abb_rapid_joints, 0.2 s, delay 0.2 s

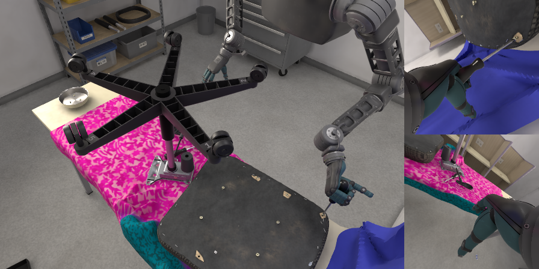R joints -66 56 -13 134 -37 -42 83, 162 -281 136, 0 0 -100, 100 0 0, 96, tips 15 -12 123, 21 106 124, 4 106 125, -13 107 122. L joints -39 15 11 120 -54 -57 -5, 287 549 228, -12 96 -24, -97 -7 21, 20, tips -2 0 123, 19 -35 72, 4 -34 71, -9 -29 66. Torso joints 536. Base. Camera 940 666 1023, -41 -57 -71, -81 59 0
T_ROB_R: MoveAbsJ [-66.1,56.1,-12.9,133.9,-37.0,-42.4,82.8], vmax, fine, tool0;
T_ROB_R: g_MoveTo 96.0;
T_ROB_R: Set_thumb [15.0,-12.1,123.0];
T_ROB_R: Set_index [21.1,105.7,124.2];
T_ROB_R: Set_middle [4.0,106.4,125.3];
T_ROB_R: Set_ring [-12.5,106.7,121.6];
T_ROB_L: MoveAbsJ [-39.0,14.9,10.8,119.6,-54.2,-56.6,-4.7], vmax, fine, tool0;
T_ROB_L: g_MoveTo 19.5;
T_ROB_L: Set_thumb [-2.0,0.0,123.1];
T_ROB_L: Set_index [19.3,-35.3,71.7];
T_ROB_L: Set_middle [4.4,-33.7,71.0];
T_ROB_L: Set_ring [-9.0,-28.7,65.9];
Set_torso [535.5];
Set_base [0.0,0.0,0.0];

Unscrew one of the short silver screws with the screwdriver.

T_ROB_R: MoveAbsJ [-66.3,56.3,-12.7,134.0,-37.0,-42.3,82.9], vmax, fine, tool0;
T_ROB_R: Set_thumb [14.9,-12.0,123.1];
T_ROB_R: Set_index [21.1,105.6,124.3];
T_ROB_R: Set_middle [3.9,106.3,125.3];
T_ROB_R: Set_ring [-12.6,106.7,121.6];
T_ROB_L: MoveAbsJ [-23.2,12.1,5.8,111.1,-58.4,-90.8,-0.8], vmax, fine, tool0;
T_ROB_L: g_MoveTo 20.6;
T_ROB_L: Set_thumb [-1.2,0.0,123.0];
T_ROB_L: Set_index [19.5,-36.4,69.5];
T_ROB_L: Set_middle [4.2,-35.1,67.6];
T_ROB_L: Set_ring [-8.8,-29.3,61.4];
Set_base [0.1,-0.1,0.0];
